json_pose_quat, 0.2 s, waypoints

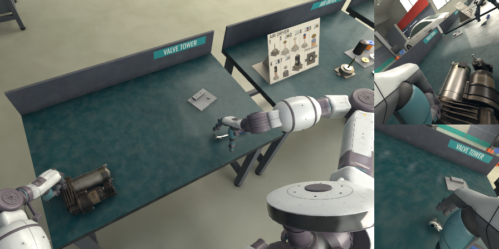R 634 -196 64, -4 20 -98, 98 -17 -8, 119, tips 21 -14 152, 34 130 154, 9 131 154. L 811 538 97, 12 -16 -98, -54 81 -20, 0, tips 30 -54 100, 25 -62 154, 8 -54 93. Base. Camera 209 401 1134, 45 -37 -81, -58 -81 5
{"right": {"position": [0.634, -0.196, 0.064], "rotation": [0.090, -0.764, -0.637, -0.048], "gripper": 0.119, "thumb": [0.021, -0.014, 0.152], "index": [0.034, 0.130, 0.154], "middle": [0.009, 0.131, 0.154]}, "left": {"position": [0.811, 0.538, 0.097], "rotation": [0.033, -0.289, 0.952, -0.095], "gripper": 0.000, "thumb": [0.030, -0.054, 0.100], "index": [0.025, -0.062, 0.154], "middle": [0.008, -0.054, 0.093]}, "base": [0.000, 0.000, 0.000]}

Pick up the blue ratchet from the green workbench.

{"right": {"position": [0.641, -0.209, 0.068], "rotation": [0.042, -0.758, -0.650, -0.033], "middle": [0.009, 0.131, 0.155]}, "left": {"position": [0.813, 0.540, 0.077], "rotation": [0.029, -0.290, 0.953, -0.085], "index": [0.024, -0.068, 0.155]}}
